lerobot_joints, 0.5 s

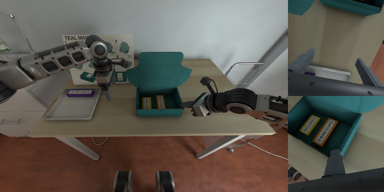R joints 50 74 -72 129 53 -41 22, 411 -191 826, 50 43 -75, 65 -76 0, 0. L joints 78 37 -79 93 81 -94 -34, 475 158 861, 0 -1 -100, -100 0 0, 97. Torso joints 343. Base. Head 0 48. Camera 118 0 1215, 67 0 -74, 0 -100 0
{"right_j1.pos": 49.8, "right_j2.pos": 73.8, "right_j3.pos": -72.1, "right_j4.pos": 129.1, "right_j5.pos": 53.5, "right_j6.pos": -41.2, "right_j7.pos": 22.3, "right_grip.pos": 0, "left_j1.pos": 77.9, "left_j2.pos": 36.6, "left_j3.pos": -78.6, "left_j4.pos": 93.3, "left_j5.pos": 80.8, "left_j6.pos": -94.2, "left_j7.pos": -34.4, "left_grip.pos": 89, "t1.pos": 343.4, "forward.pos": 0.0, "left.pos": 0.0, "turn_left.pos": 0.0, "pan.pos": -0.1, "tilt.pos": 48.0}

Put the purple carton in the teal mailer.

{"right_j1.pos": 49.6, "right_j2.pos": 73.0, "right_j3.pos": -72.6, "right_j4.pos": 128.2, "right_j5.pos": 53.5, "right_j6.pos": -42.0, "right_j7.pos": 22.3, "right_grip.pos": 0, "left_j1.pos": 79.3, "left_j2.pos": 43.9, "left_j3.pos": -78.6, "left_j4.pos": 75.0, "left_j5.pos": 81.9, "left_j6.pos": -91.7, "left_j7.pos": -59.4, "left_grip.pos": 89, "t1.pos": 342.6, "forward.pos": 0.0, "left.pos": 0.0, "turn_left.pos": 0.0, "pan.pos": -0.1, "tilt.pos": 48.0}
